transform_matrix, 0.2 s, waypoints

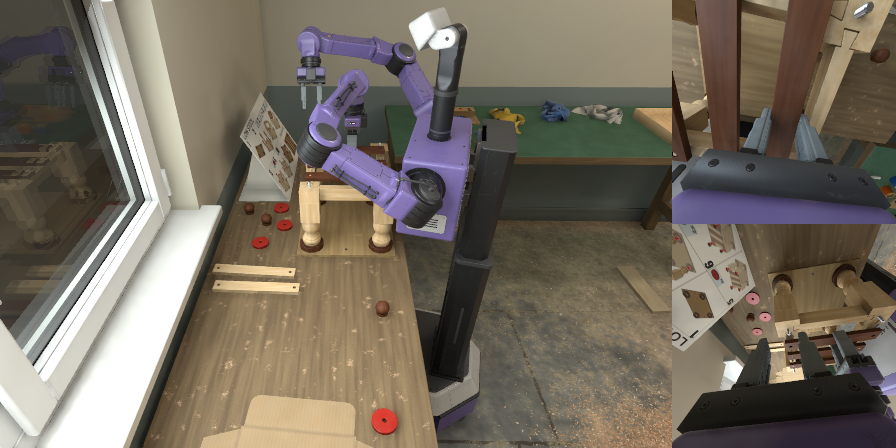R 491 -166 342, -13 41 -90, -95 -31 0, 40. L 324 -68 253, 0 0 -100, 26 -96 0, 35. Base. Camera 14 1183 897, 22 -77 -60, -96 -28 0
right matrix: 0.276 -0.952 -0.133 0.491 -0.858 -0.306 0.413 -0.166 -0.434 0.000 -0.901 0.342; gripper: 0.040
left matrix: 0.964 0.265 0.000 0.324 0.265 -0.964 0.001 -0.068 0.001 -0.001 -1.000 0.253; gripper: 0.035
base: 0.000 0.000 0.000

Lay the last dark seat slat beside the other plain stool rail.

right matrix: 0.276 -0.952 -0.133 0.491 -0.857 -0.306 0.414 -0.166 -0.434 0.000 -0.901 0.342
left matrix: 0.964 0.267 0.001 0.324 0.267 -0.964 0.001 -0.067 0.001 -0.001 -1.000 0.249; gripper: 0.020
base: 0.000 0.000 0.001
